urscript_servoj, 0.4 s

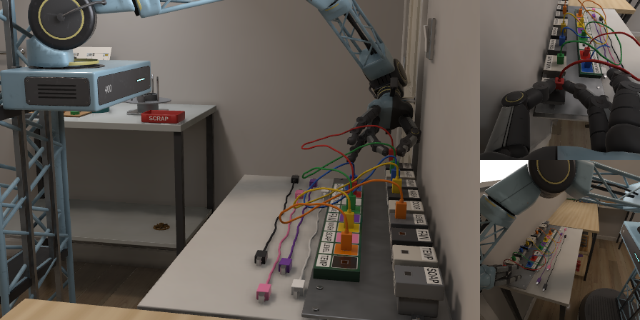R joints -21 71 22 66 116 -96 60, 773 211 93, 2 -85 -53, -100 -1 -1, 12, tips 0 -20 176, 30 94 176, 0 15 178, -30 94 177. Torso joints 597. Base. Camera 673 -1274 394, -17 96 -22, 98 18 0
servoj([-0.3612, 1.2415, 0.3811, 1.1530, 2.0247, -1.6760, 1.0531])
rq_move(235)
set_thumb([0.000, -0.020, 0.176])
set_index([0.030, 0.094, 0.176])
set_middle([0.000, 0.015, 0.178])
set_ring([-0.030, 0.094, 0.177])
set_torso([0.597])
set_base([0.000, 0.000, 0.0000])

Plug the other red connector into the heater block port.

servoj([-0.3603, 1.2519, 0.3811, 1.1452, 2.0232, -1.6703, 1.0531])
rq_move(254)
set_thumb([0.000, -0.005, 0.169])
set_middle([0.000, -0.008, 0.167])
set_ring([-0.030, 0.095, 0.176])
set_base([0.000, 0.000, -0.0001])
